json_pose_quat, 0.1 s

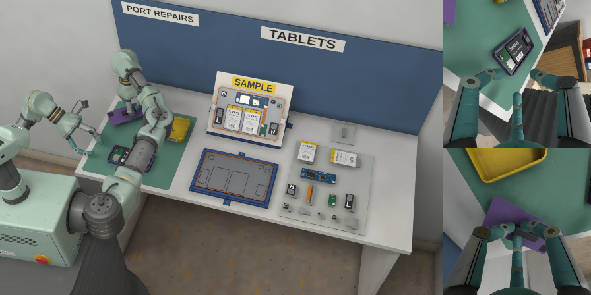R 628 -101 52, 0 0 -100, -58 81 0, 13, tips 0 -13 146, 13 7 146, -14 8 146. L 428 -25 68, -16 -78 -60, -12 -59 80, 50, tips 0 33 147, 29 -17 147, -29 -16 147. Base. Camera -597 -644 1499, 60 10 -79, 17 -99 0
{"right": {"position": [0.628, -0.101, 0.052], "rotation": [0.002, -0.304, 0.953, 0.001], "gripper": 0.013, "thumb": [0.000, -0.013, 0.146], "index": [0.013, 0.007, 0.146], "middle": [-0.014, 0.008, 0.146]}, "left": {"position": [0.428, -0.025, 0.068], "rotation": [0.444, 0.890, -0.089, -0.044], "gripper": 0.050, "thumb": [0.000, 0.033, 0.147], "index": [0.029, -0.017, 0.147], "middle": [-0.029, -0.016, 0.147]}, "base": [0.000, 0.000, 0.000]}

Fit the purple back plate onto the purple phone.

{"right": {"position": [0.628, -0.101, 0.055], "rotation": [0.001, -0.305, 0.952, 0.001], "gripper": 0.000, "thumb": [0.000, -0.005, 0.142], "index": [0.000, 0.001, 0.139], "middle": [-0.001, 0.001, 0.139]}, "left": {"index": [0.028, -0.016, 0.147], "middle": [-0.028, -0.016, 0.147]}}
